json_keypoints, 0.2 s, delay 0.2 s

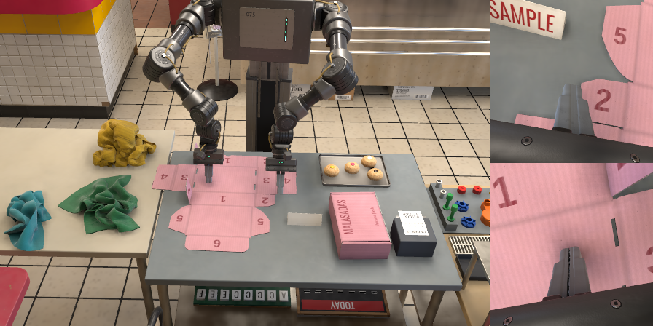R 564 -168 797, 27 2 -96, 8 -100 0, 0. L 627 110 826, 57 5 -82, 8 -100 0, 0. Camera 2071 164 2092, -78 -10 -62, -13 99 0
{"right": {"points": [532.3, -170.0, 912.5, 563.3, -158.1, 796.8, 564.9, -178.0, 796.9]}, "left": {"points": [558.4, 104.0, 923.9, 628.1, 99.7, 825.8, 626.5, 119.6, 825.8]}}

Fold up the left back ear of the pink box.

{"right": {"points": [533.3, -171.0, 901.7, 563.4, -156.3, 785.8, 565.4, -181.3, 785.8]}, "left": {"points": [563.4, 99.1, 890.7, 632.4, 93.9, 792.1, 630.9, 113.9, 792.1]}}
